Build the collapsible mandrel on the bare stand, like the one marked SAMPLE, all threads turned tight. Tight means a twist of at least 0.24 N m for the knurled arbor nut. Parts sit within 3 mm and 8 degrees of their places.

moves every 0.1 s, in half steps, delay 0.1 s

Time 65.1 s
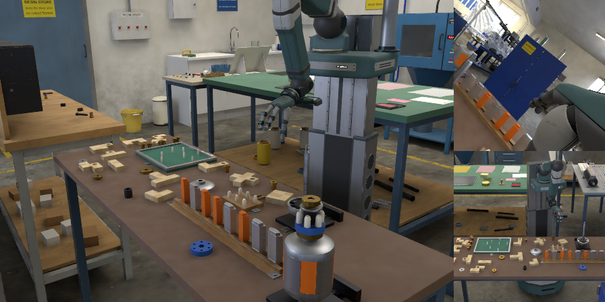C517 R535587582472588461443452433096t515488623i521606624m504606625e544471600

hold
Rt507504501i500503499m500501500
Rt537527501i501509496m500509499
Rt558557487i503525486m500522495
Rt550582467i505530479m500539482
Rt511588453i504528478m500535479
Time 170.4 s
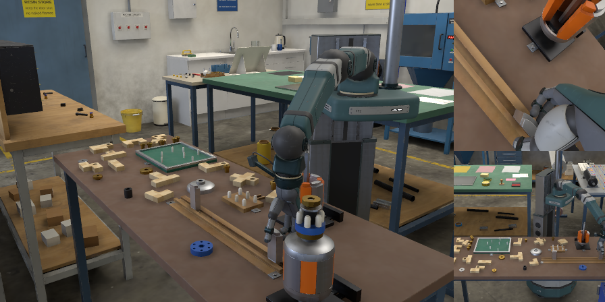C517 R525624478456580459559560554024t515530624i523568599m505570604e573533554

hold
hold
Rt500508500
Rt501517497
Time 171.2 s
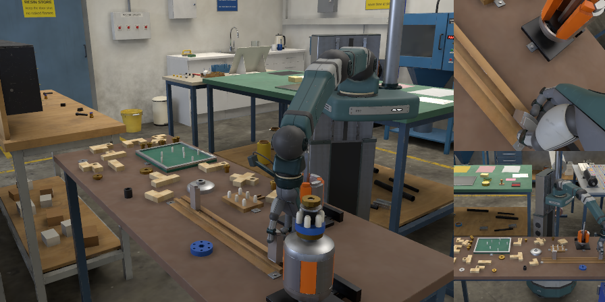C517 R525624478455580460559560554013t516542623i523569599m505571604e573533554

hold
Rt502513495
Ri499496499
Rm500497499
hold
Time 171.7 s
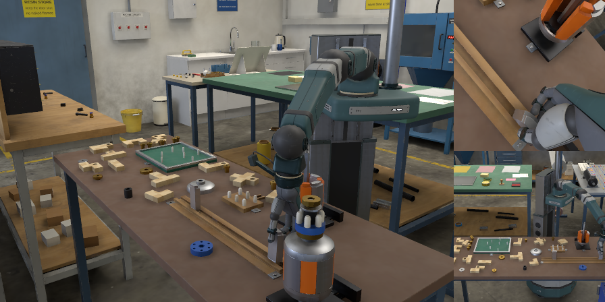C517 R525624478456580460559560554012t517545623i523571599m505573604e573533554

hold
R498490499
R497474500
R499456502499502502500
R503442507499508502500
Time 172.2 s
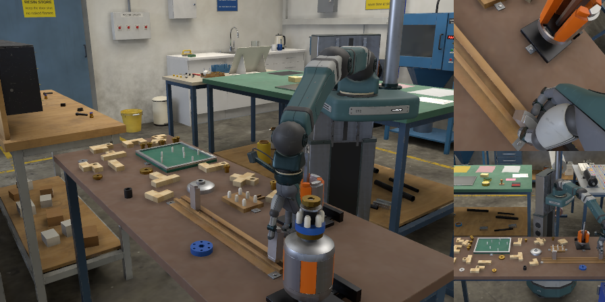C517 R525621478455580460559560554011t517545623i522571599m505573604e573531554

R509446519500526500500t502511495
R512456531500546500500
R513470534500560500500
R512476528500568500500
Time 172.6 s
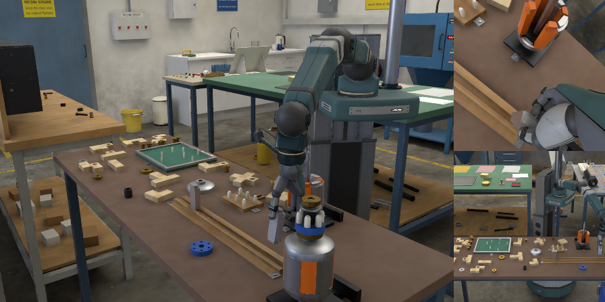C517 R526610484447580471570561537011t517545622i522571599m505572604e574518556

R510480524501570498500
R510484524501570498500
R509486526500570500500
R507486525500570500500
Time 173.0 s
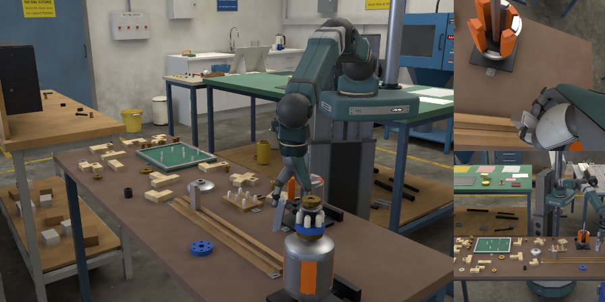C517 R528607490440580501580560498011t517545622i522571599m505572604e575512558

R505484523501570498500
R505486523501570498500
R506488526500570500500
R506488526500570500500
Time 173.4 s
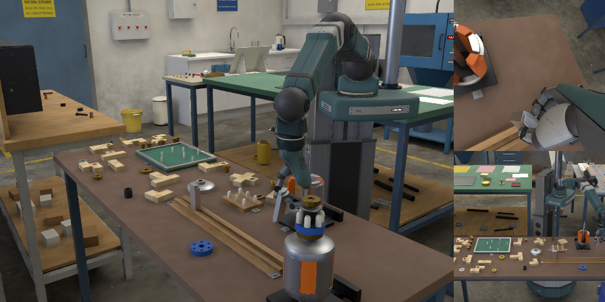C517 R530604496449580531568560459011t517545622i522571599m505572604e574509559

R506486526500570500500
R504488525500570500500
R504488525500570500500
R506488526500570500500
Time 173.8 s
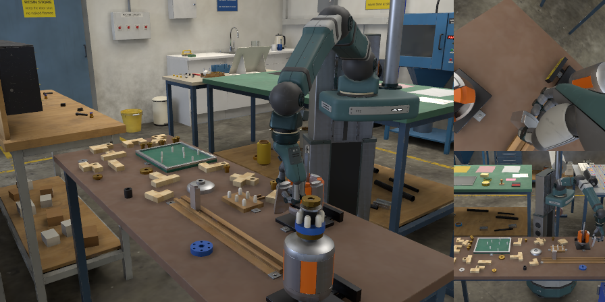C517 R532602503471580553539560430011t517545622i522571599m505572604e573504562

R505488528500570500500
R505488528500568500500
R505490528500568500500
R505490531500570500500
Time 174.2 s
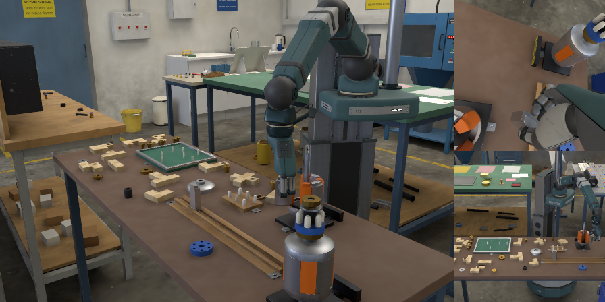C517 R534599509500580560499560420011t517545622i522571599m505572604e572499566

R507490532500570500500
R507490532500570500500
R508490537500568500500
R512492545500564500500
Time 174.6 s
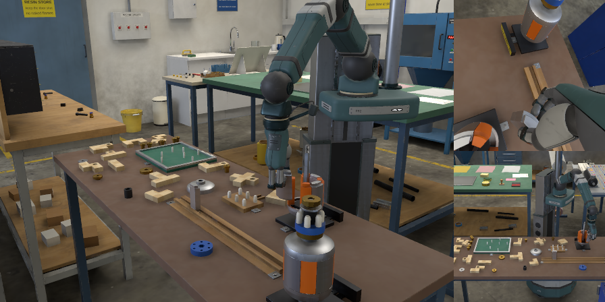C517 R536598516530580552460560431011t517545622i522571599m505572604e572492571

R512502545500548500500
R509516539500530500500
R508536523
R507548510
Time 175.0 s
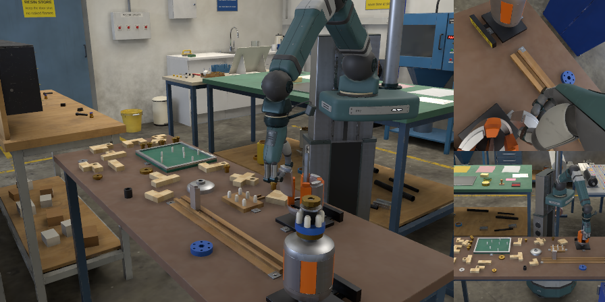C517 R539599524545580540440560447011t517545622i522571599m505572604e573485576

R511542508
R513526509
R513512509
R510504507
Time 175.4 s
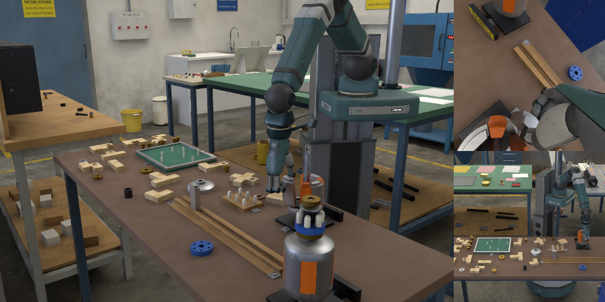C517 R542607526545580540441560447011t517545622i522571599m505572604e572488575

hold
R502500501
hold
hold
R506500502500508500500
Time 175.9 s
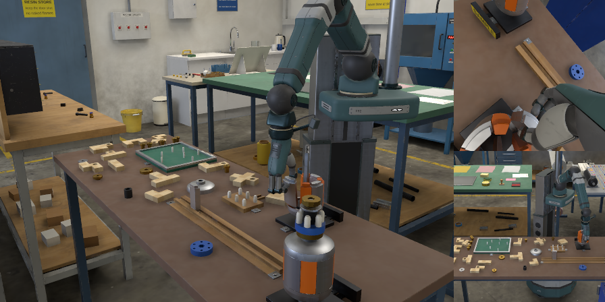C517 R543608526545580540441560446011t517545622i522571599m505572604e572487575

R511502505500514500500
R510504507
R508504506
hold
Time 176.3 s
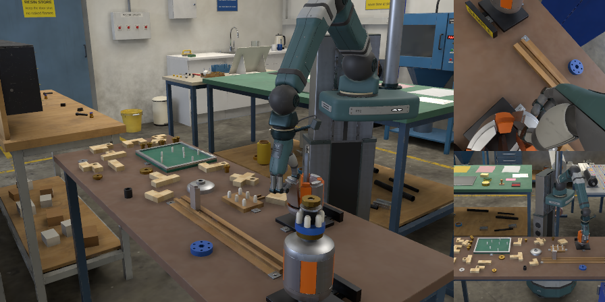C517 R544608527547580537437560450011t517545622i522571599m505572604e573486575

R503502502
R503502502
R502502501
R500502500
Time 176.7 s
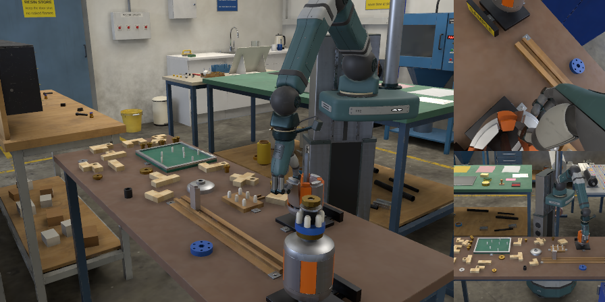C517 R545609528547580537438560450011t517545622i522571599m505572604e573486575

R500504500
R498504499
R498502499
R498502499
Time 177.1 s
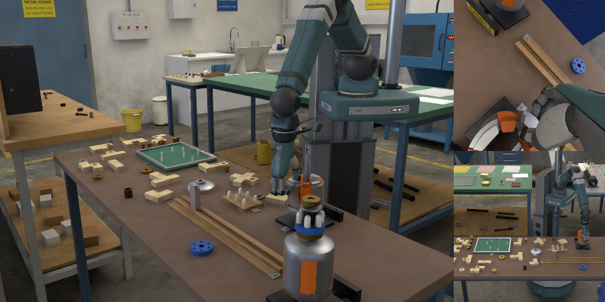C517 R545610528547580537438560450011t517545622i522571599m505572604e573487575

hold
hold
hold
R503502502
R504504505
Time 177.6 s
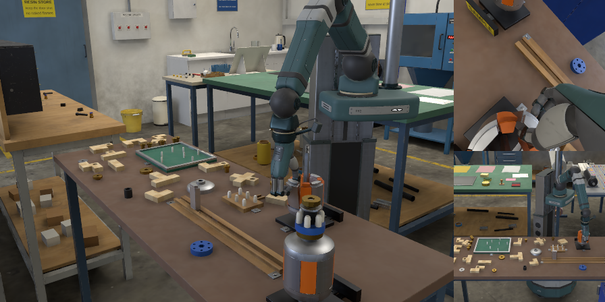C517 R545610528547580537438560450011t517545622i522571599m505572604e573487575

R505504506
R507504507
R508504506
R507502505
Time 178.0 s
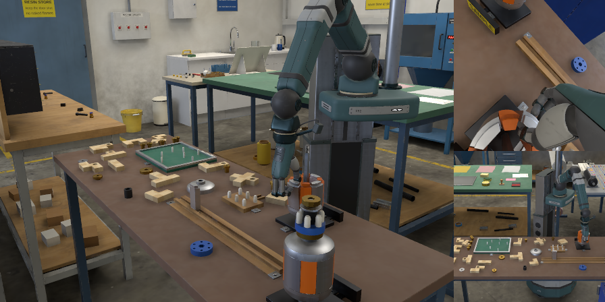C517 R546611529547580537437560450011t517545622i522570598m505572603e573487575

hold
hold
hold
Rt497483503i500499500m500499500
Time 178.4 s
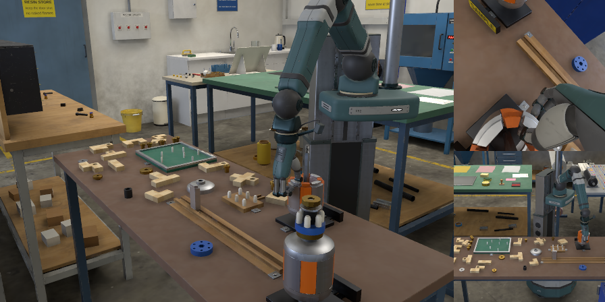C517 R547612529547580537437560450011t517545622i522570598m505572603e573487575

Rt496479503
Rt497477503
R500500500t499489501i500501500m500501500
Rt499492502
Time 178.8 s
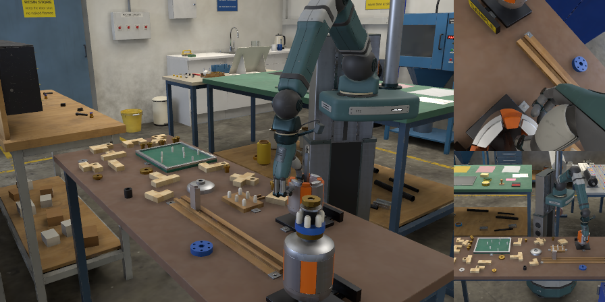C517 R547612529547580537437560450023t515532625i522569598m505571603e573487575

Rt500495502
Rt500497502
Rt500498502
R502502504t500499501
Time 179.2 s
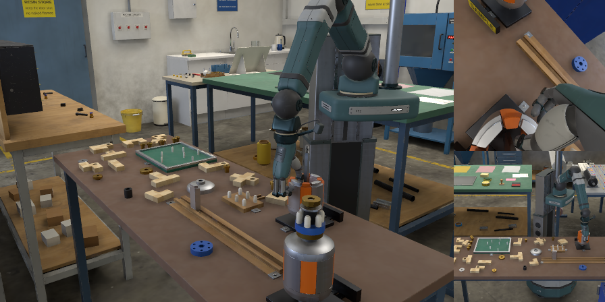C517 R546611529547580537437560450023t515533625i522570598m505572603e573487575

Rt500499500
hold
Rt498495499
R502498501t497492499
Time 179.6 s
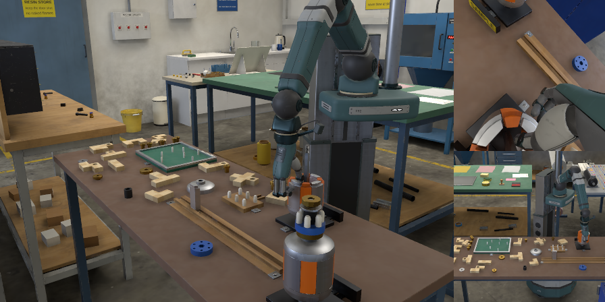C517 R547612529547580537437560450021t516535625i522570598m505572603e573487575

R500490500t496491499
R500476500t497493500
R499458502t499497500
R494444501500504500500t503501501
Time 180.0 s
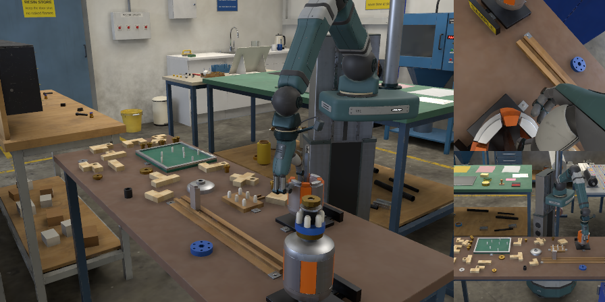C517 R547608529547580537438560450026t512530624i522570598m505572603e574485576

R480448508500518500500t505501501
R463460513500532500500
R453476518501548498500t503500500
R450488518501562498500
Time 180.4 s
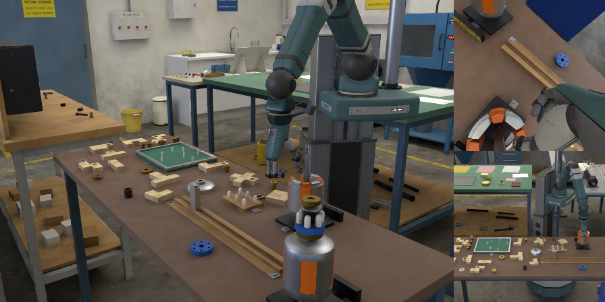C517 R541599531553580529430560461026t516530625i522570598m505572603e574480581

R452496515500568500500
R456498513500568500500
R457500511500568500500
R456502510500568500500
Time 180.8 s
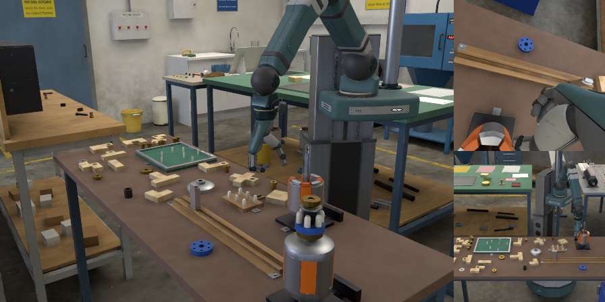C517 R532597533560580500420560500026t517530624i522570598m505572603e570480584

R453504511500568500500
R452504512500568500500
R452504512499568502500
R452504512499568502500
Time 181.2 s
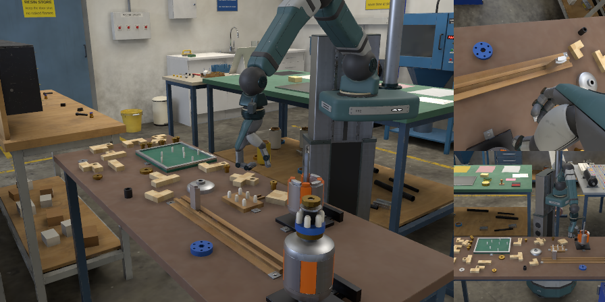C517 R521598535553580471430560539026t517530624i522570598m505572603e566482587

R451506514500568500500
R448506514500566500500
R447506516500568500500
R446506518500568500500
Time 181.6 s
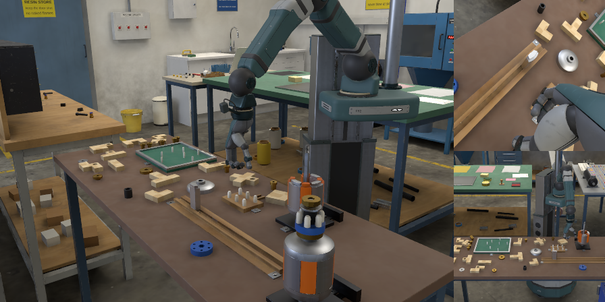C517 R509599537532580449457560568026t517530624i522570598m505572603e562484588

R446508520500568500500
R446510520500568500500
R447510523500568500500
R445510525500568500500
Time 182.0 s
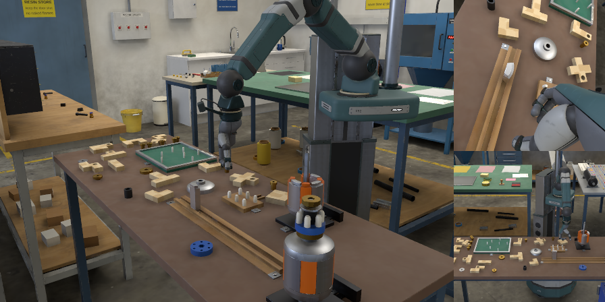C517 R497601541504580440496560580026t517530624i522570598m505572603e558487590

R445510525499568502500
R443514528499568502500
R440520533500566500500
R437526536500564500500
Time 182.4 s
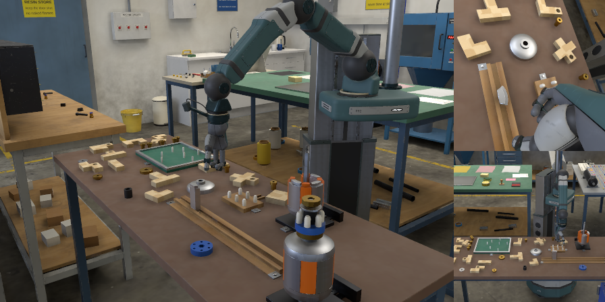C517 R484604547474580446535560572026t517530624i522570598m505572603e553492591

R445532532500548500500
R458536524500530500500
R476534513500514500500
R489528505
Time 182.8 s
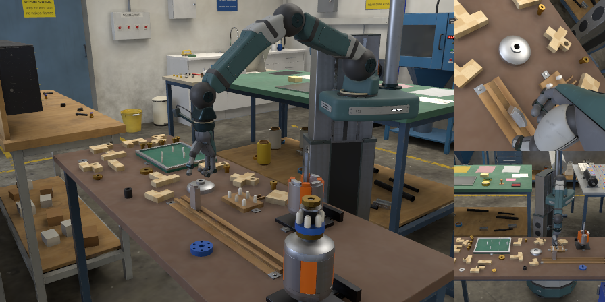C517 R472611553459580457555560558026t517530624i522570598m505572603e546501592

R499520502
R500512500499500502500
hold
hold
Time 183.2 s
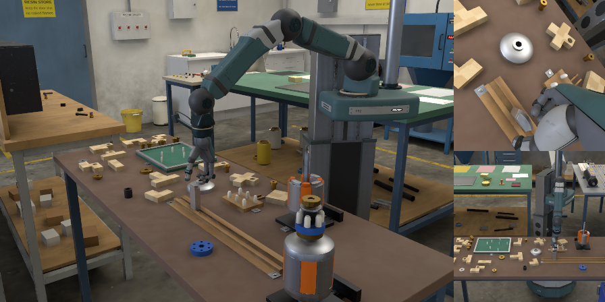C517 R472615554458580457555560557026t517530624i522570598m505572603e544505592

hold
R500516500
R499530502
R499534502
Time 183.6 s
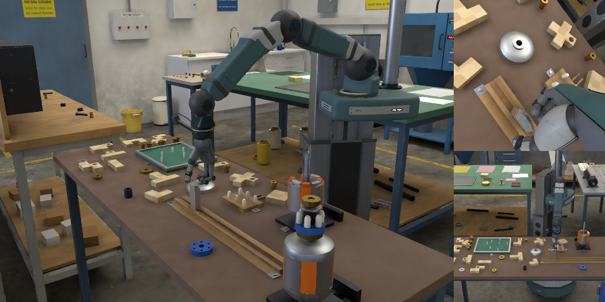C517 R472617554458580457555560557026t517530624i522570598m505572603e544506592

R500530500
R502524501
R500516500
R497510498
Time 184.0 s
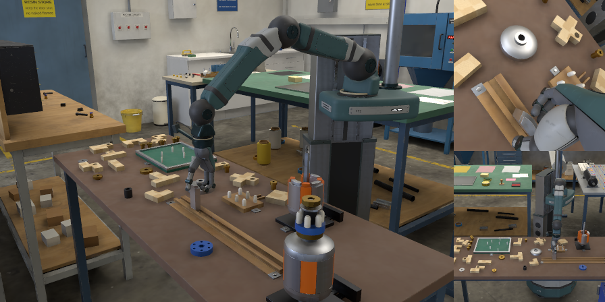C517 R472623554458580457555560557026t517530624i522570598m505572603e542510591

R497506498
hold
R500500500
hold
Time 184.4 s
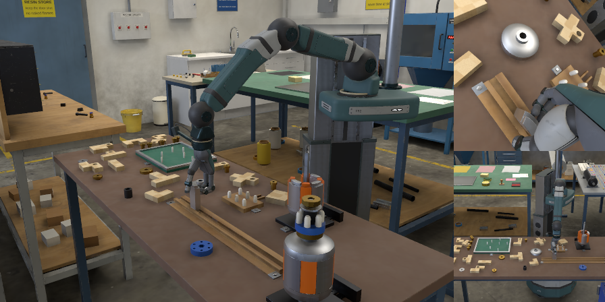C517 R471624554458580457555560557026t517530624i522570598m505572603e542511591

hold
Rt500517497
Rt500518497
Rt500516497
Rt500509498
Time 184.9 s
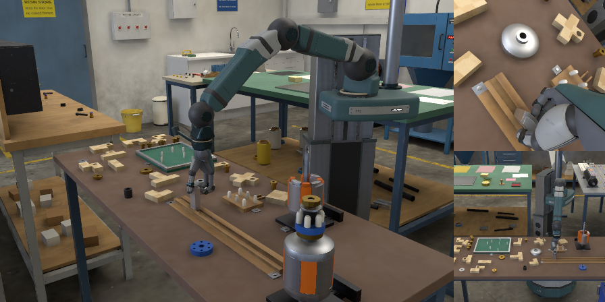C517 R471624554458580457555560557013t517543623i522571598m505572603e542511591

Rt500512496
Rt500516493
Rt500517493
Rt500517492m500498500
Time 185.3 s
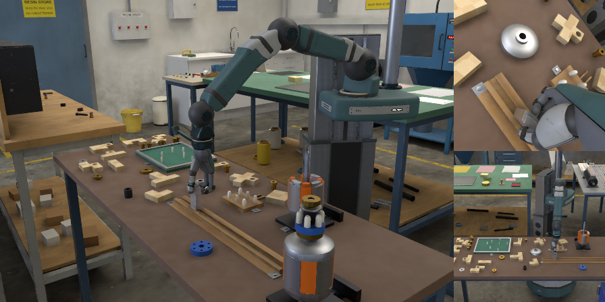C517 R471624554458580457555560557011t516546622i522572598m505574603e542511591

Rt501516492
hold
hold
R500490497
R500476497
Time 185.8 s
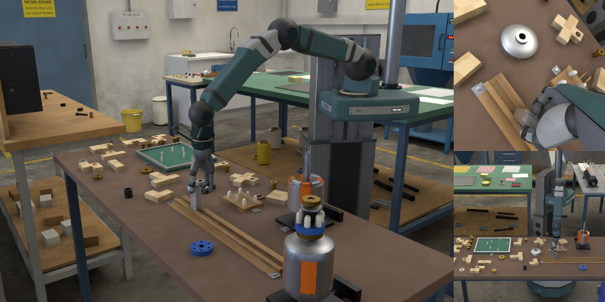C517 R471624554458580457556560558011t516548621i522573598m505575603e542511591

R501456498500498500500
R508442499500496500500
R530436497500488500500
R554440497500476500500
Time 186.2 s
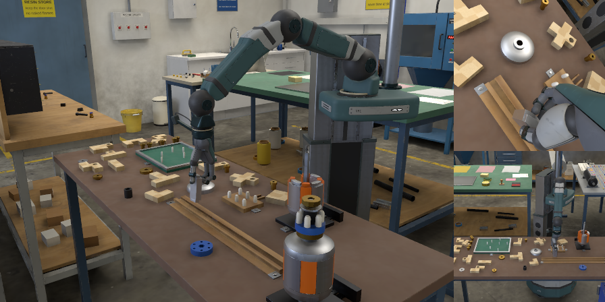C517 R473614553459580456554560559011t516548621i522573599m505575604e544505592

R577448496500460500500
R588456494500446500500
R593462493500438500500
R593468493501434498500
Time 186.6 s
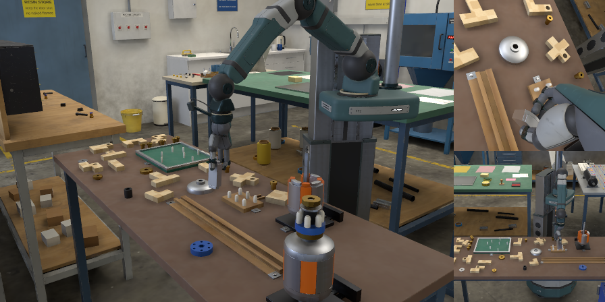C517 R490603552475580445532561573011t516548621i522573599m505575604e553489593

R592472492501434498500
R589474492501434498500
R589476492500434500500
R590478491500436500500
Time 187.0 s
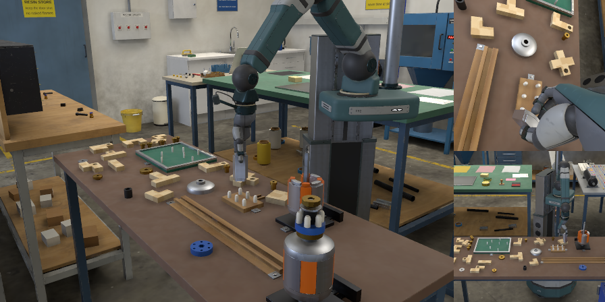C517 R510598550504580440494560580011t516548621i522573599m505575604e564478595

R590482491501436498500
R590486491501436498500
R592494492500442500500
R587504491500452500500
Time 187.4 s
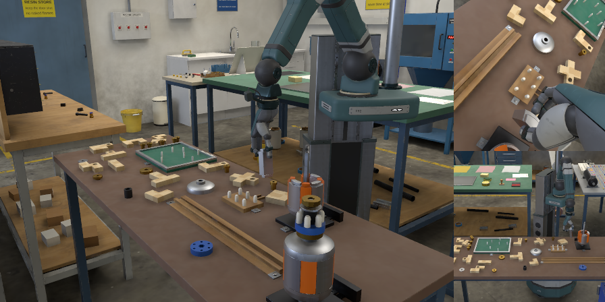C517 R531594548531580448459560568011t516548621i522573599m505575604e574471596

R566522493501470498500
R542538496501484498500
R521548495500492500500
R509548494500496500500
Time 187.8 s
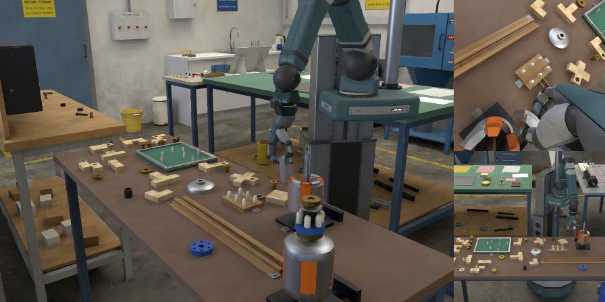C517 R544600547541580456446560559011t516548621i522573599m505575604e578469594

R507536490500498500500
R507520487500496500500
R507508487
R506504492500498500500
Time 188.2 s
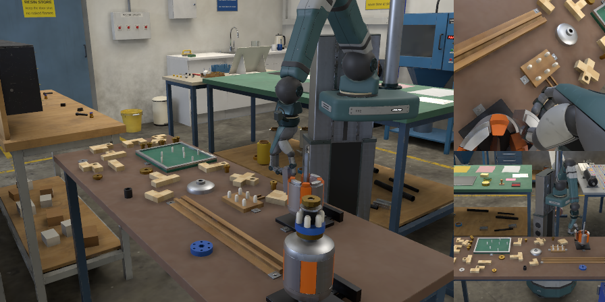C517 R546607544542580457444560557011t516548621i522573599m505575604e576474589

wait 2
R500498500
hold
R501498498500502500500
R505500496500512500500
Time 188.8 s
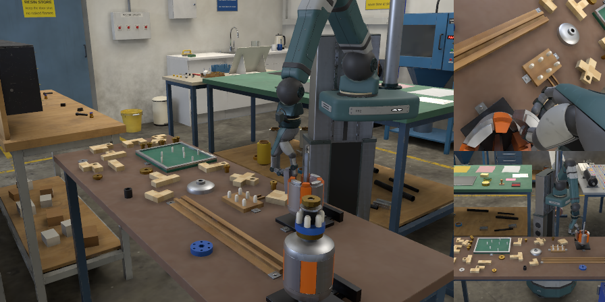C517 R546607543542580457444560557011t516548621i522573599m505575604e576474588

R507500493500520500500
R507502490500514500500
R507502490
R506504492
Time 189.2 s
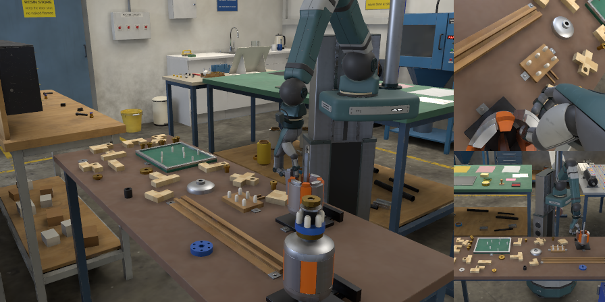C517 R548608542538580453450560562011t516548621i522573599m505575604e577474587

R505504493500498500500
R503504495
R502502497500498500500
R501502498
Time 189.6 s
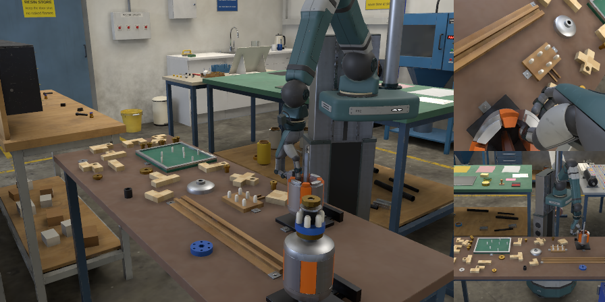C517 R549609540539580454449560562011t516548621i522573599m505575604e577475586

R500502500
R500504500
hold
R500502500
